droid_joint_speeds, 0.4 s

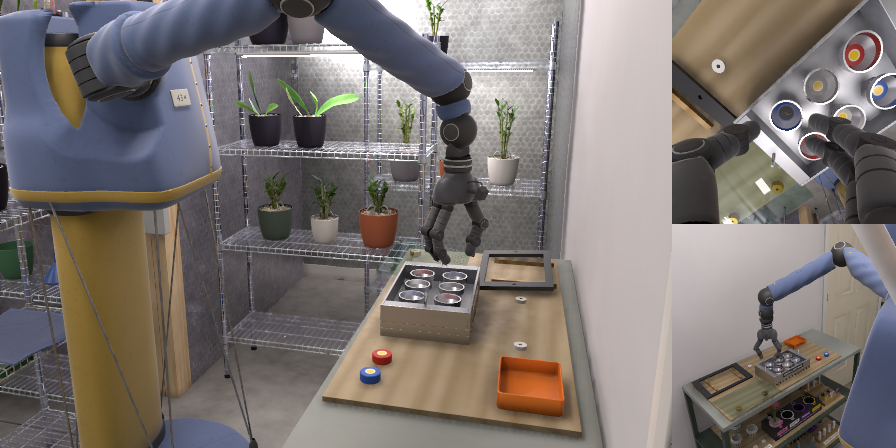R joints 108 25 -125 93 -61 14 -65, 834 -154 133, 1 0 -100, -75 -66 -1, 57, tips 0 -40 176, 15 39 178, -15 39 178. Torso joints 751. Base. Camera 870 -1510 551, -21 94 -26, 98 22 -1

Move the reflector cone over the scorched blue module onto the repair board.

[-0.01, -0.01, -0.01, -0.04, -0.01, 0.04, -0.06, 0.63, 0.000, 0.000, 0.000, 0.000, 0.000, 0.000, 0.000, 0.000, 0.000, 0.000, 0.000, 0.000, -0.002]
